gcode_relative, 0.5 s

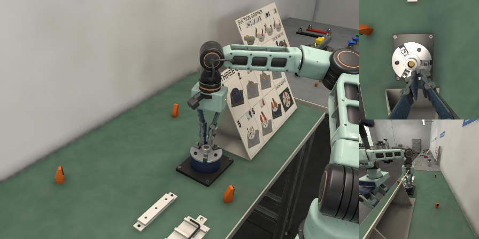R 466 -136 934, -1 1 -100, 97 26 0, 8. Base. Camera -5 614 1573, 51 -67 -54, -79 -61 0

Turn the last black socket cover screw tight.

G91 G1 X1.2 Y-0.7 Z-1.1 A-0.5 B0.2 C-56.3 S0.5
